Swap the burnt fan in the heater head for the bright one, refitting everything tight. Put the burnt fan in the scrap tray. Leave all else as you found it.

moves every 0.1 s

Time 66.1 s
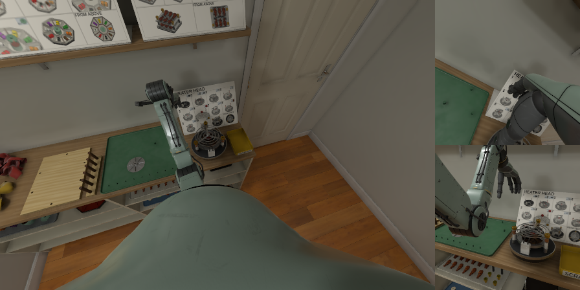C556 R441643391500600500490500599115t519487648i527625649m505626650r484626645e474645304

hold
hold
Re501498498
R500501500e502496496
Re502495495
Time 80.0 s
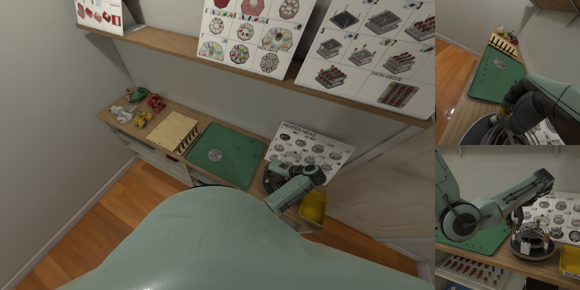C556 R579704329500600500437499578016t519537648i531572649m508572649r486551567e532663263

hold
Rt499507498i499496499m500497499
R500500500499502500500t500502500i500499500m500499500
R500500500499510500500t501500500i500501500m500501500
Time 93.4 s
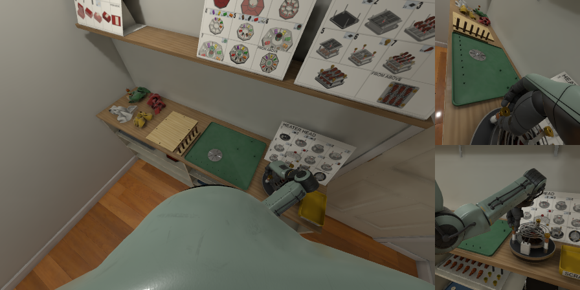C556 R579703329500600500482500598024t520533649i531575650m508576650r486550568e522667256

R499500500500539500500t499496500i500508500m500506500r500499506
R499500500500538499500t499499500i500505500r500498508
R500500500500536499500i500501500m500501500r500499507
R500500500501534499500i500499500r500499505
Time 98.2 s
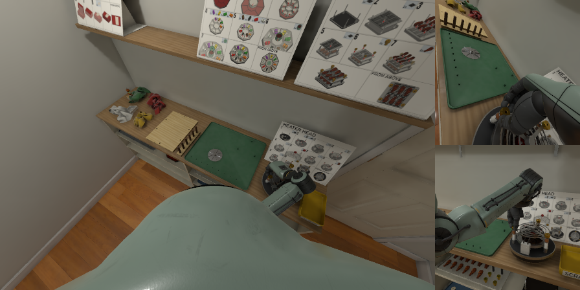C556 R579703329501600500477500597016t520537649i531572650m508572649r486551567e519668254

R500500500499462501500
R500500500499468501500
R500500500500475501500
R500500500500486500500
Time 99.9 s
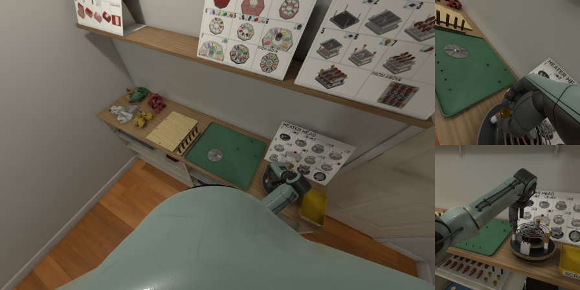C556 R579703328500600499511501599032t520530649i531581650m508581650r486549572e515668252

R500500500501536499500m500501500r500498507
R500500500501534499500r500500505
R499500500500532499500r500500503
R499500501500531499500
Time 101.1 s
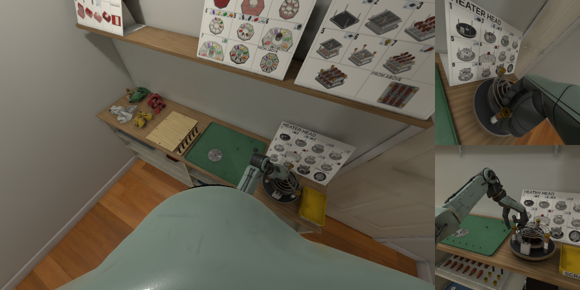C556 R579703328501600501600500496031t520531649i531581650m508581650r486548579e506669251

R500500500499537501500
R500500501499532501500
R500500501499525501500
R499500500499514501500
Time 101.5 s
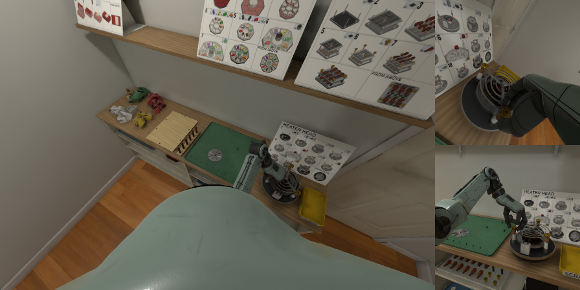C556 R579703328500600501589500454031t520531649i531581650m508581650r486548579e512667263

hold
R500499500
hold
R500500500t499502500i500498500m500498500
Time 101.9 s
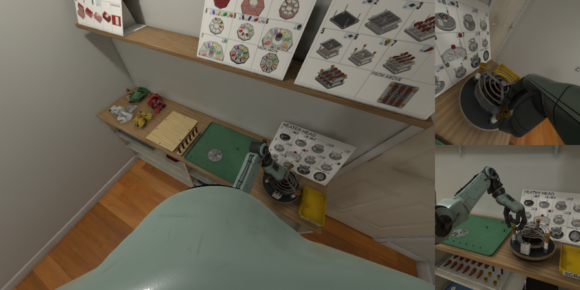C556 R579703329500600500588500453031t520531649i531581650m508581650r486548579e512667265

Rt499506500i500495500m500495500
Ri500495500m500495500
Rt500505500i500495500m500495500
Rt501500500i500495500m500495500
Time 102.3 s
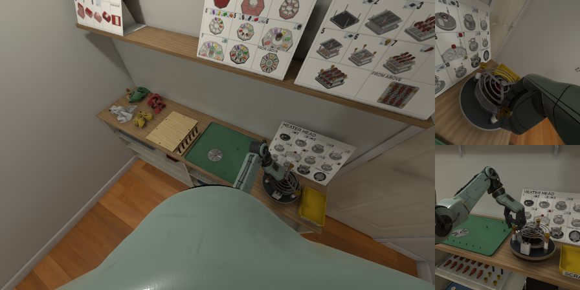C556 R579703329500600500588500453020t519536649i531575650m508575650r486548579e512667265

R500500500500499500500i500495500m500495500
Rt500503499i500499499m500499499
Rt500509498i499498499m500498499r500500499
R499500500500498500500t501515496i499496498m499496497r500500496
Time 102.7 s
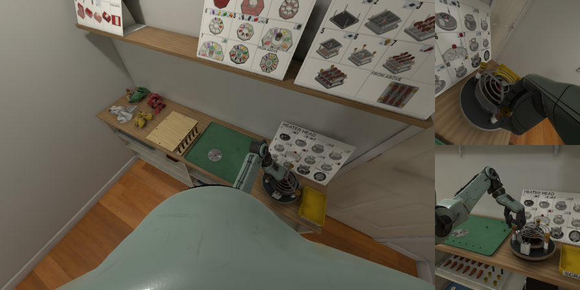C556 R579703329500600500589500454019t519536649i531574650m508574650r486548579e512667265

R500500500500490500500t501517495i499494498m499494497
R500500500500480500500t501515496i499493498r500500496
R500499499500471500500r500500497
R501499499501464500500r500500497
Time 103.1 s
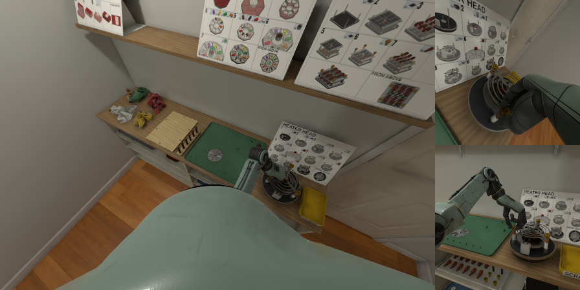C556 R579703329499600499599501487016t521538648i531573650m507573649r486549574e509668258

R501500499501463499500t499513496r500501497
R501499500501464499500
R501499500501466500500r500501497
R501500500501468500500
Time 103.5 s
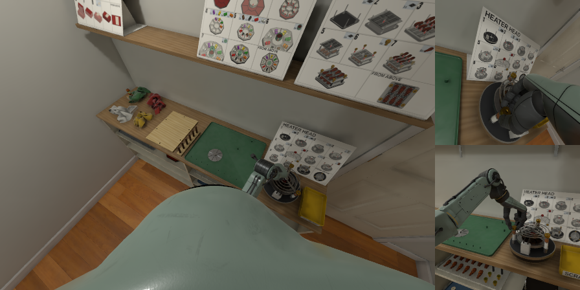C556 R579703329499600499592501540016t521538648i531573650m507573649r486550570e504669247

R501500500501469500500r500501497
R501499500501470500500
R501500500501470500500
R501500501501470500500t498513496r500501499
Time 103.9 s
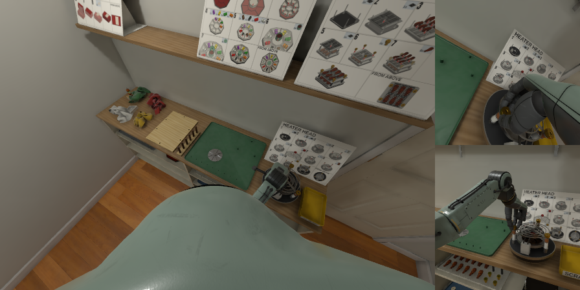C556 R579703328500600500564500577016t521538648i531573650m507573649r486551568e503670245

R501500501500470500500
R501500501500469500500
R501500501500467500500
R501500501500465501500
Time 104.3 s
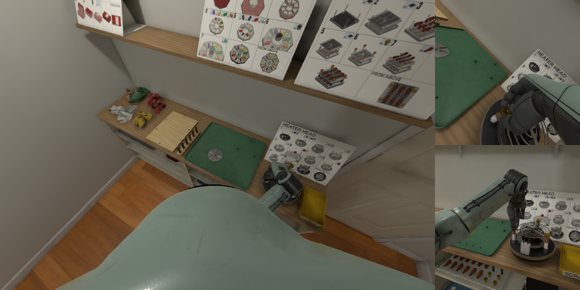C556 R579703328501600500521500598016t520538648i531573650m507573649r486551567e509669249

R501500501500463501500
R501500501500461501500
R501500501500461501500
R500500501500462501500
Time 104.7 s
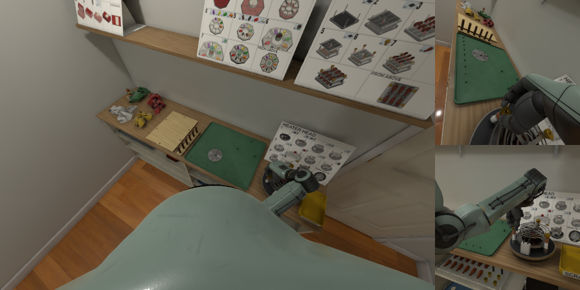C556 R579703328501600501464500593016t520538648i531573650m507572649r486551567e522667256

R500499501499467501500
R500499501499475501500
R500499501500486501500t497513496m501496499
R500499501500495501500
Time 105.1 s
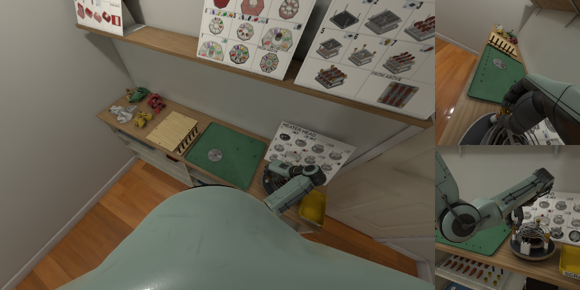C556 R579703328500600501437500578016t519538648i531573650m508573649r486551567e531663262

hold
hold
Rt499507498i499497499m500497499
R499500501499502500500t501500500i499500500m499500500
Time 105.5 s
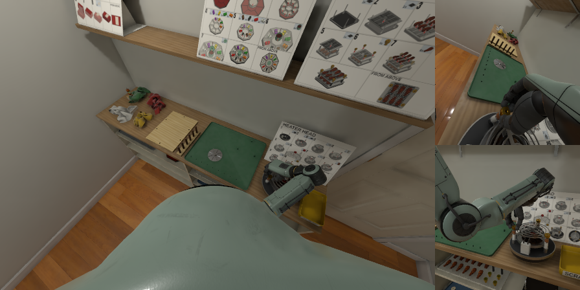C556 R579703328500600501437500578016t519538648i531573650m508573649r486551567e531663262

R499500501499510500500t500499500i500501500m500501500
R500500501500520500500i500501500
R500500500500530500500t500500499i500501500m500502500
R499500500500536500500t501500500i500501500m500502500
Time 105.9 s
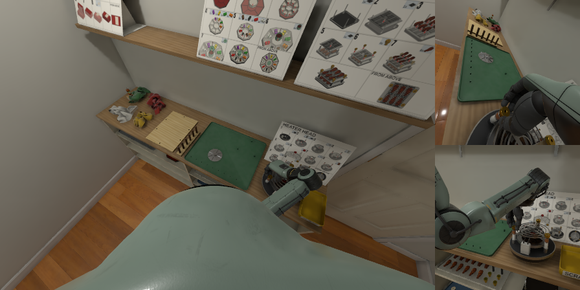C556 R579703329500600500468500595021t518535648i531575650m508575650r486551567e525666258

R499500500500539500500t501496500i500505500m500505500r500500501
R499500500500539500500t501495500i500506500m500505500r500498506
R499500500500537499500t501496500m500504500r500499506
R499501500500536499500t501499500m500502500r500499506
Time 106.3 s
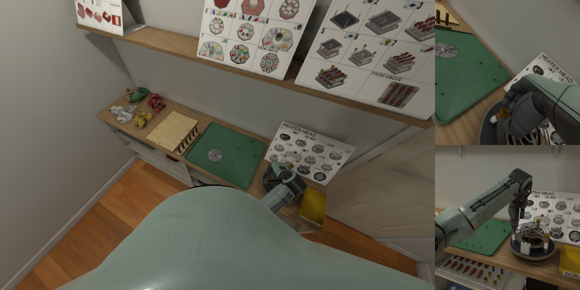C556 R579703329500600499525501597031t519531648i531581650m508580650r486550573e512669250

R499500500501534499500m500501500r500499506
R500500500501533499500t500501500r500499505
R500500500500532499500r500499504
R499500500500530500500
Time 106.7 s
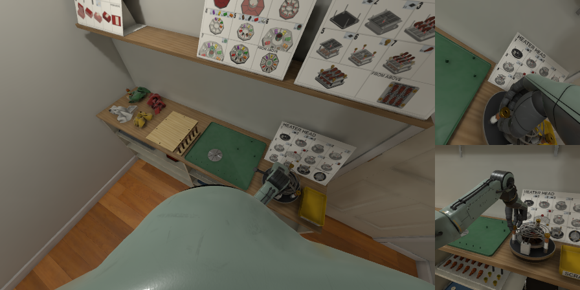C556 R579703329500600500568500573031t520531648i531581650m508581650r486549579e504670246

R500500500500530500500
R500501500500530500500
R500501500499531499500
R500500500499532499500
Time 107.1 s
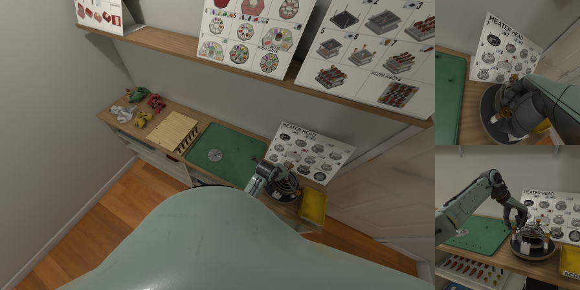C556 R579703328500600500594500535030t520531648i531581650m508581650r486548579e504670246

R499500501500533500500
R500500501500535500500
R500501500499537501500
R500500500499537501500
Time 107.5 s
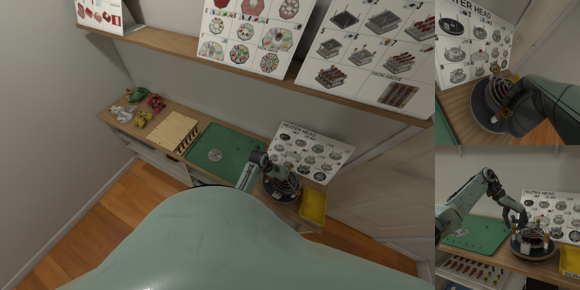C556 R579703328500600501598500481030t520531648i531581650m508581650r486548579e508669255

R500500501499532500500
R500500501499525500500
R500500500499514501500
hold
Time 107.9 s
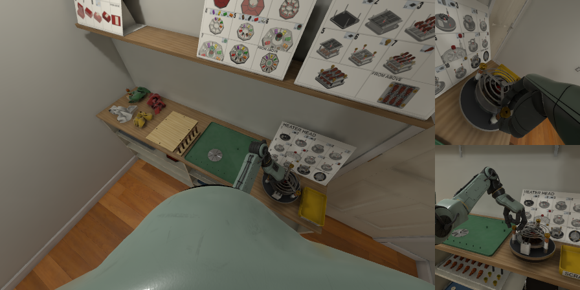C556 R579703328501600501588500452030t520531648i531581650m508581650r486548579e512667264

hold
Rt500501500i500498500m500499500
Rt500504500i500495500m500496500
Rt500504500
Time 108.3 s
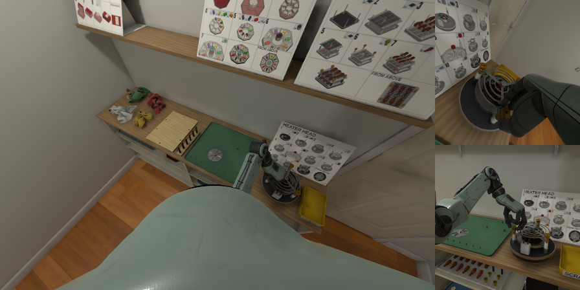C556 R579703329500600500588500453026t520534648i531578650m508578650r486548579e512667265

R499500500500499500500t500504500i500495500m500496500
Rt500504500i500495500m500496500
Ri500495500m500496500
Rt500498500i500495500m500495500
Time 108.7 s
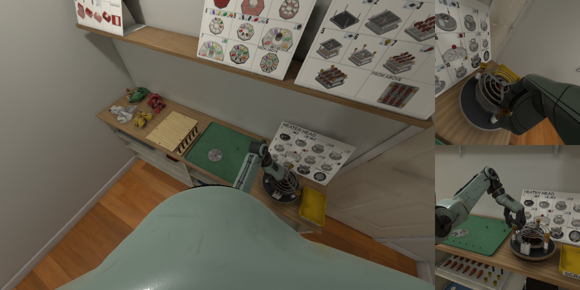C556 R579703329500600500588500453019t520536649i531573650m508575650r486548579e512667264

R500500500500498500500t500504499i499498499m500499499
R500500500500489500500t500510497i499496498m500497498r500500497
R500500500500479500500t501516496i498495498m500496498
R500500499500471500500t501514496m500495498r500500496
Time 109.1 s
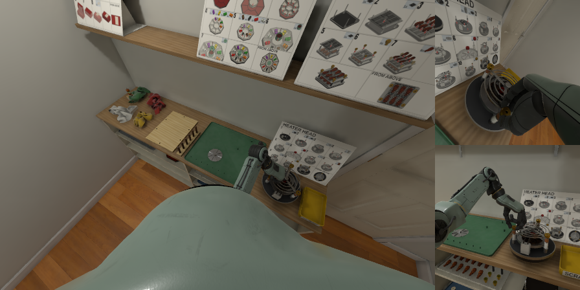C556 R579703329500600500597500474017t520537648i531573650m508574649r486549577e510668260

R500500499500465500500i499494498m500494498r500500497
R500500499500463500500r500500497
R500499499501464500500t500513497i499493498r500500497
R500499499501466500500r500501497
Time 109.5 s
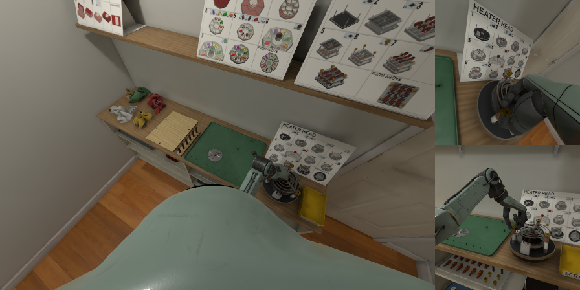C556 R579703329499600499596501528017t521537648i531572650m508574650r486549573e505669249

R500500500501468499500
R500500500501469499500r500501497
R501500499501469500500
R501500499500470500500t500513496r500501497
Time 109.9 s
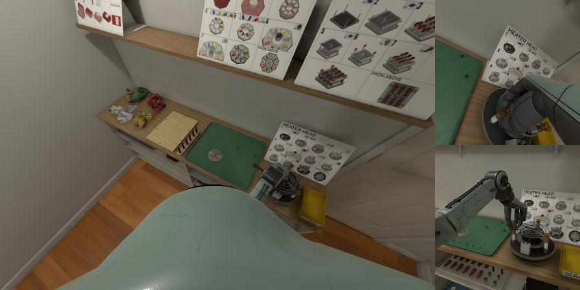C556 R579703329500600500573500569017t520537649i531572650m508574650r486550569e503670245

R501500500500470500500
R501500500500469501500
R501500500501469501500i499494498r500501499
R501500500501467500500
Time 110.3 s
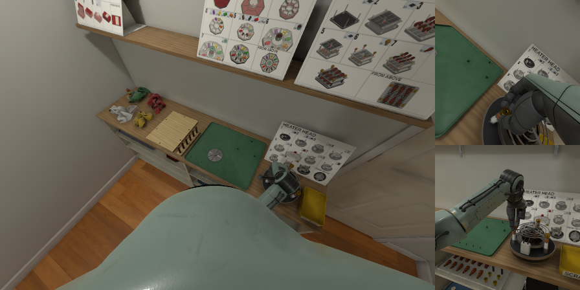C556 R579703329500600500533500594017t520537648i530572650m508574650r486551567e507669248

R501500500500465500500
R501500500499464501500
R501500500499462501500
R501500501500461501500
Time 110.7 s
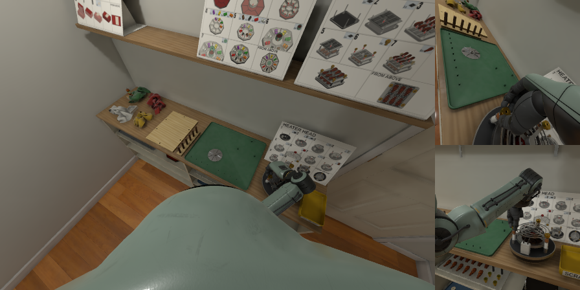C556 R579703328501600500478500597017t520537648i531572650m508574650r486551567e518668254

R501500501500462501500
R501500501499468501500
R501500501499475501500
R500500501499486501500
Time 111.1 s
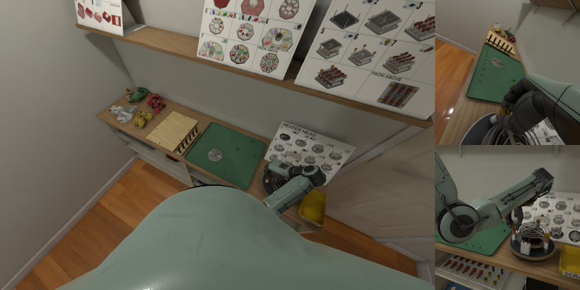C556 R579703328500600501439500579017t521537648i531572650m508574649r486551567e530664262

hold
R500500501500499500500
hold
hold
Rt499510497i500496499m499496498
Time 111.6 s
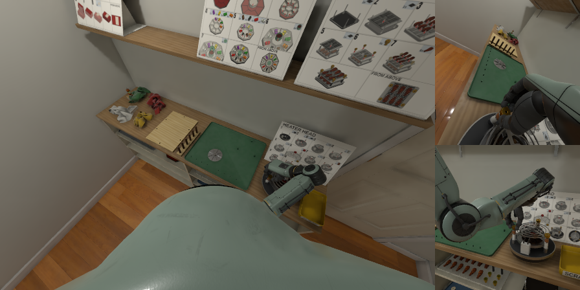C556 R579703329500600501437500578017t521537648i531572650m508574649r486551567e531663262

R500500501499502500500t500503499i500499499m500499499
R500500501499511500500t500499500i500501500m500501500
R500500501499521501500
R500500500500530500500i500501500m500501500
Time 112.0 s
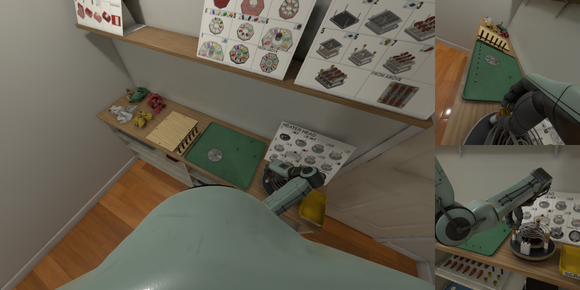C556 R579703329500600500455500590020t520535649i531573650m508575649r486551567e528665260

R500500500500536500500t500499500i500501500m500501500
R499500499500538500500t500497500i500503500m500503500
R499500500500538499500t500495500i499507500m500506500r500499504
R499501500500538499500i499507500r500499506
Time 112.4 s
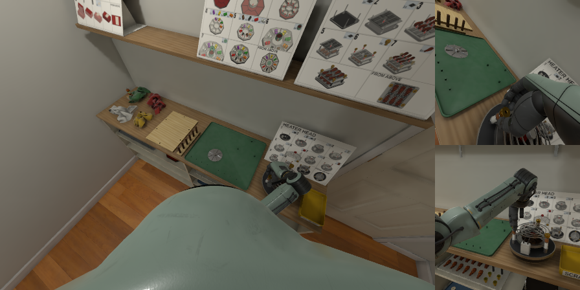C556 R579703329500600500511501599029t520531649i531579650m508579649r486551569e515668252

R500501500500536499500t499499500i500504500r500499506
R500500500500534499500r500499507
R499500500500533499500r500499506
R499500500501532499500r500499505
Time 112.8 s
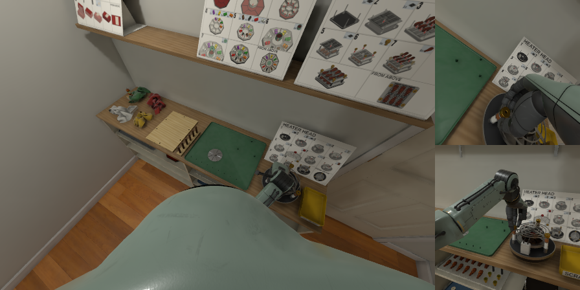C556 R579703329500600500559500581031t519531649i531581650m508581649r486549578e505669246

R499500500500530499500
R500500500500530500500r500499501
R500501500500530500500
R500501500499530500500
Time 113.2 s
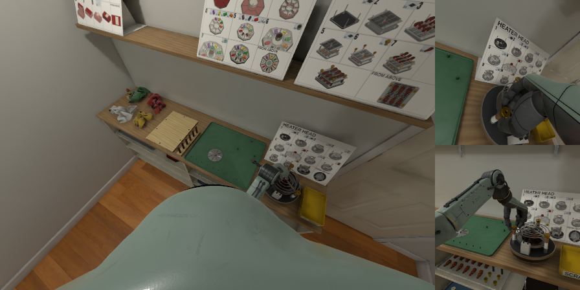C556 R579703328500600500589500546031t519531649i531581650m508581649r486548579e503670245

R500500501499531500500
R500500501500533500500
R500500500500535500500
R499501500499537500500
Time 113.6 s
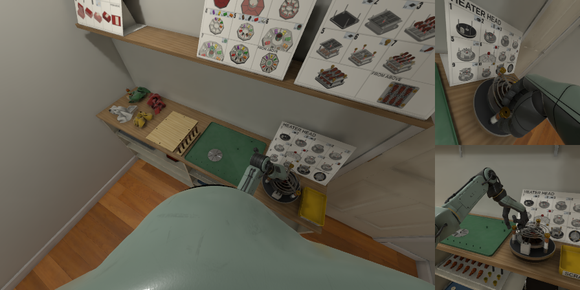C556 R579703328500600501600500496031t519531649i531581650m508581649r486548579e506669251

R500500501499538500500
R500500501499533501500
R500500500499525501500
R499500500498513501500
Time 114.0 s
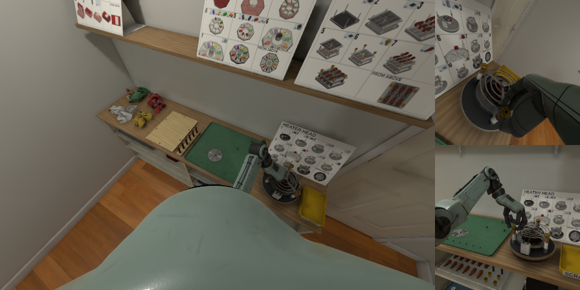C556 R579703328501600501589500454031t519531649i531581650m508581649r486548579e511667263

R499499500499504501500
hold
hold
Rt500502500i500499500m500499500
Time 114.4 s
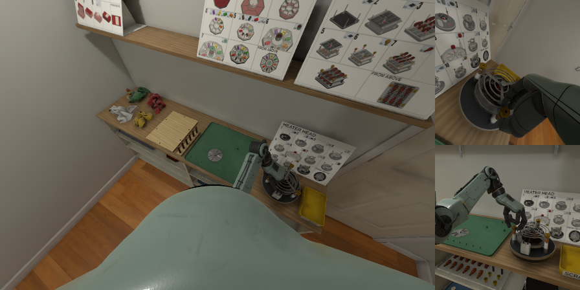C556 R579703329500600500588500453031t519531649i531581650m508581649r486548579e512667265

Rt500505500i500495500m500496500
R500501500500499500500t500505500
Rt500505500i500495500m500496500
Rt500504500i500495500m500496500
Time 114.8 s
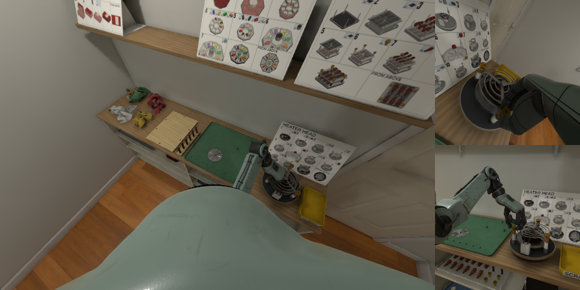C556 R579703329500600500588500453021t520536649i531576650m508576649r486548579e512667264

Rt500499500i500495500m500496500
R500499500500499500500t500499500i500499500m500496501
R500500500500497500500t500502499i500499499m499500500
R500500500500490500500t500508498i499496499m500498499r500500499
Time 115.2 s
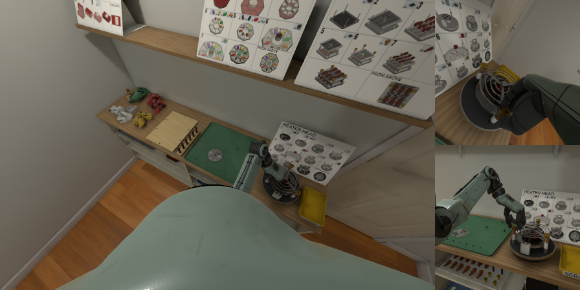C556 R579703329500600500590500457019t520536649i531574650m508574650r486548579e512667264

R500500500500480500500t501512497i499494498m500497497r500500496
R500500499500471500500i499495499m500496498
R500499499500465500500r500500496
R500499500500463499500t500512497i499495498m500495498r500500497
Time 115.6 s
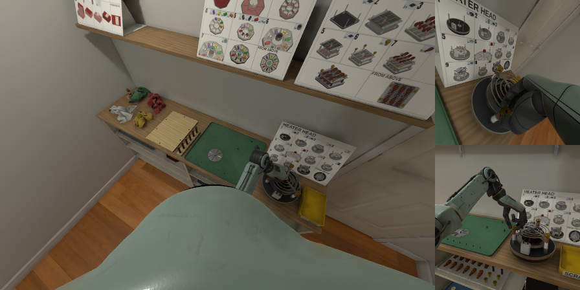C556 R579703329499600499600501501016t520538648i531573650m508574649r486548575e508669254

R500500500501464499500t500514496i499493498m500494498r500500497
R500500500501466500500i499494498r500501497
R501499500501468500500r500501497
R501499500501469500500r500501497
